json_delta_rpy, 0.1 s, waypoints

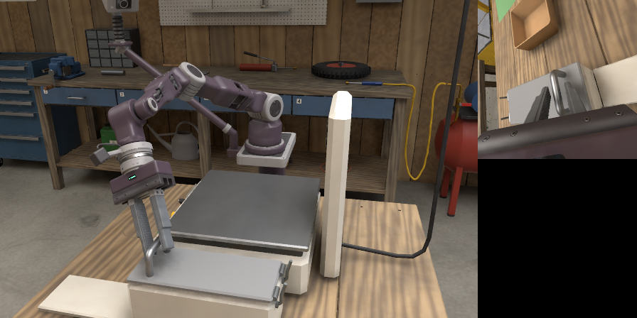R 762 -68 147, 48 41 -78, 0 -89 -46, 29. Camera 1368 242 570, -90 -23 -36, -24 97 -2

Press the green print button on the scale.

{"arm": {"position": {"x": -33.4, "y": -29.2, "z": 26.3}, "rotation": {"roll": -0.3, "pitch": -0.4, "yaw": -0.3}, "grip": 0.22}}
